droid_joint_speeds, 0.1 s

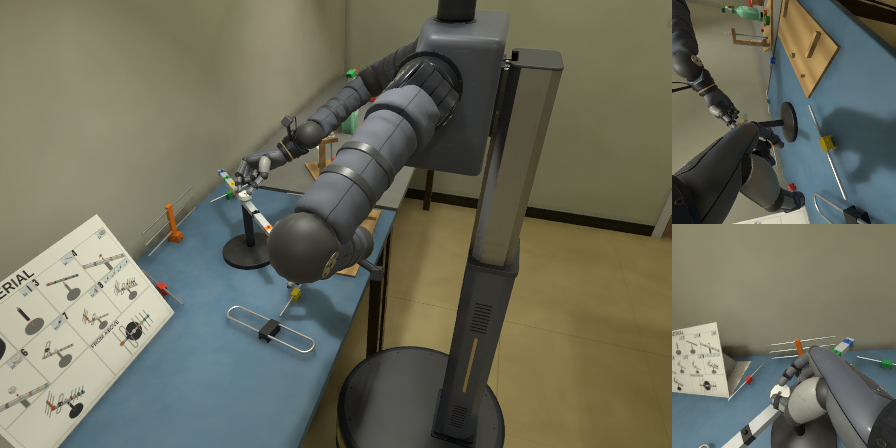R joints 56 33 -91 105 1 -36 133, 514 55 195, 7 79 -61, 100 -8 1, 6, tips 18 32 123, 17 61 125, 6 45 63, -10 43 56, -22 42 50. L joints 41 68 -117 132 -49 -57 45, 318 218 105, 68 28 -68, -38 93 1, 47, tips 16 -4 125, 15 -89 125, 6 -44 74, -9 -40 66, -21 -39 60. Torso joints 831. Camera -51 993 792, 27 -79 -55, -95 -32 0

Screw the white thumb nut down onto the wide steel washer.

[0.04, 0.00, 0.00, 0.04, 0.05, -0.04, -0.02, 1.00, 0.001, -0.014, 0.006, 0.001, 0.018, 0.014, 0.000, 0.000, 0.000, 0.000, 0.000, 0.000, 0.000, 0.000, 0.000, 0.00, 0.00, 0.00, 0.00, 0.00, 0.00, 0.00, 0.51, 0.000, 0.000, 0.000, 0.000, 0.000, 0.000, 0.000, 0.000, 0.000, 0.000, 0.000, 0.000, 0.000, 0.000, 0.000, -0.001]
